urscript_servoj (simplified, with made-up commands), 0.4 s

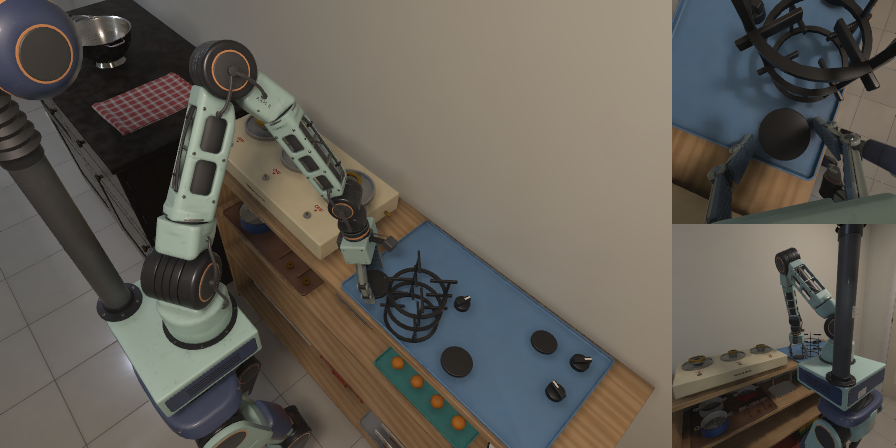R joints -33 35 -46 132 49 16 4, 423 -114 27, 16 -23 -96, -82 -57 0, 97. Torso joints 405. Base. Camera -72 -527 980, 43 49 -76, 75 -66 1
servoj([-0.5684, 0.6182, -0.8025, 2.3026, 0.8515, 0.2791, 0.0632])
rq_move(76)
set_torso([0.405])
set_base([0.000, 0.000, 0.0000])

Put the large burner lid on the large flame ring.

servoj([-0.5614, 0.6182, -0.7948, 2.3033, 0.8554, 0.2749, 0.0583])
rq_move(150)
